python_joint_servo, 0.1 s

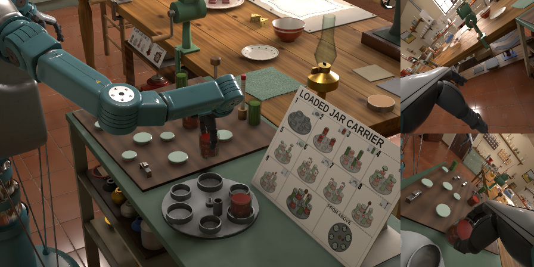R joints 22 75 -16 76 112 -76 -78, 422 -504 118, 1 1 -100, 47 88 1, 49, tips 16 15 124, 21 80 126, 3 78 125. L joints 15 15 11 132 11 -105 11, 435 333 137, 0 0 -100, -97 -23 0, 96, tips 15 12 123, 21 -106 124, 4 -106 125. Torso joints 298. Base. Camera -605 -1576 1036, 58 63 -52, 73 -68 -1
right.servo_j([0.389, 1.301, -0.271, 1.318, 1.959, -1.324, -1.365])
right.gripper.move(0.049)
right.move_thumb(0.016, 0.015, 0.124)
right.move_index(0.021, 0.080, 0.126)
right.move_middle(0.003, 0.078, 0.125)
left.servo_j([0.263, 0.263, 0.200, 2.309, 0.196, -1.828, 0.186])
left.gripper.move(0.096)
left.move_thumb(0.015, 0.012, 0.123)
left.move_index(0.021, -0.106, 0.124)
left.move_middle(0.004, -0.106, 0.125)
torso.move(0.298)
base.move(0.000, 0.000, 0.000)

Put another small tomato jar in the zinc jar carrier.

right.servo_j([0.392, 1.300, -0.273, 1.167, 1.981, -1.478, -1.625])
right.gripper.move(0.034)
right.move_thumb(0.017, 0.042, 0.119)
right.move_index(0.020, 0.062, 0.123)
right.move_middle(0.004, 0.068, 0.123)
left.servo_j([0.263, 0.264, 0.199, 2.308, 0.194, -1.827, 0.186])
